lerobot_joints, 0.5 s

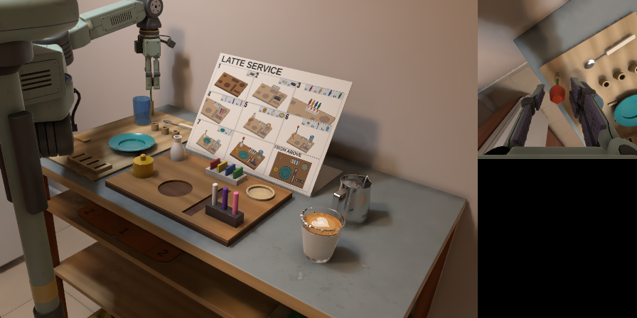R joints -58 105 85 60 80 102 26, 793 287 126, 0 0 -100, -50 -87 0, 44. Torso joints 577. Base. Camera -220 -787 546, 74 51 -43, 59 -81 6
{"j1.pos": -57.8, "j2.pos": 104.9, "j3.pos": 84.7, "j4.pos": 59.8, "j5.pos": 79.7, "j6.pos": 102.0, "j7.pos": 26.3, "grip.pos": 37, "t1.pos": 576.7, "forward.pos": 0.0, "left.pos": 0.0, "turn_left.pos": 0.0}

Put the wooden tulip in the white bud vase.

{"j1.pos": -57.8, "j2.pos": 104.9, "j3.pos": 84.6, "j4.pos": 59.7, "j5.pos": 79.7, "j6.pos": 102.0, "j7.pos": 26.4, "grip.pos": 19, "t1.pos": 576.7, "forward.pos": 0.0, "left.pos": 0.0, "turn_left.pos": 0.0}
